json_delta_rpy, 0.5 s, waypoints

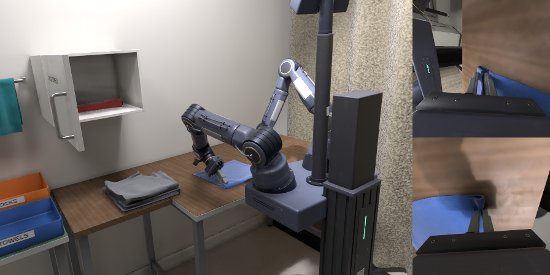R 398 -109 18, 9 1 -100, -99 -7 -10, 8. L 408 124 24, -75 -6 -65, 65 4 -76, 14. Base. Camera -726 942 665, 81 -52 -28, -55 -83 -6

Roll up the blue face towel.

{"right": {"position": {"x": 0.4, "y": -0.5, "z": -1.8}, "rotation": {"roll": -0.1, "pitch": 0.2, "yaw": -0.1}}, "left": {"position": {"x": -3.3, "y": -0.4, "z": 3.3}, "rotation": {"roll": 0.3, "pitch": -0.3, "yaw": 0.0}}, "base": {"forward": -0.1, "left": 0.2, "turn_left": 0.0}}
